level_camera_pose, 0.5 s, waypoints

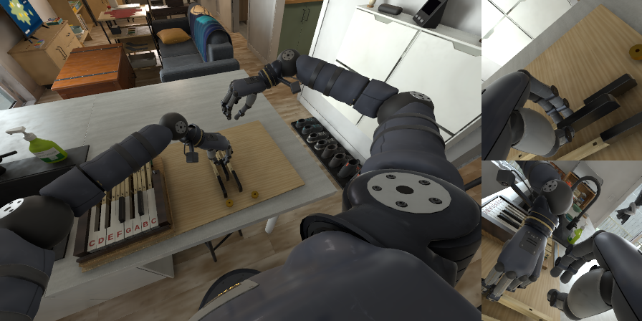R -25 365 471, -41 90 -14, -86 -43 -28, 14, tips 15 32 124, 24 61 125, 6 61 126, -10 40 66, -21 39 59. L -70 507 392, 3 100 2, -92 3 -39, 7, tips 14 -36 124, 23 -58 125, 6 -59 125, -10 -41 57, -21 -40 52. Base. Camera 1497, 0 79 62, 100 0 0
R494591368459590486414457472014t500500500i500500500m500500500r500500500l500500500 L483627348503600502408503461007t500500500i500500500m500500500r500500500l500500500 B500500500

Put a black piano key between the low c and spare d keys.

Rt500500501 L459617337503600501407503462000t502486495i499507498m500505497r500497498l500498498
